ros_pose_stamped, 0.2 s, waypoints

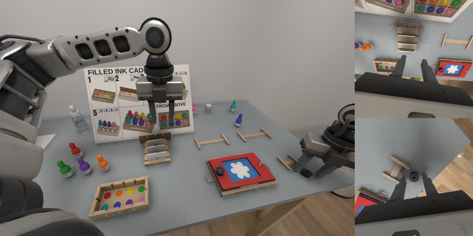R 525 -214 26, 0 0 -100, -3 -100 0, 42. L 369 230 172, 0 1 -100, 52 -86 -1, 40. Base. Head 29 35. Camera 117 42 396, 72 39 -58, 48 -88 0
right_pose: {position: {x: 0.5246, y: -0.2140, z: 0.0264}, orientation: {x: -1.000, y: 0.014, z: 0.000, w: 0.000}}
right_gripper: {position: 0.0418}
left_pose: {position: {x: 0.3694, y: 0.2301, z: 0.1718}, orientation: {x: -0.963, y: -0.269, z: 0.001, w: 0.003}}
left_gripper: {position: 0.0396}
base: {forward: 0.0000, left: 0.0000, turn_left: 0.000}
head: {pan: 0.500, tilt: 0.618}

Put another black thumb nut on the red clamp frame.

right_pose: {position: {x: 0.5246, y: -0.2140, z: 0.0144}, orientation: {x: -1.000, y: 0.013, z: 0.000, w: 0.000}}
left_pose: {position: {x: 0.3702, y: 0.2291, z: 0.1722}, orientation: {x: -0.963, y: -0.269, z: 0.001, w: 0.003}}
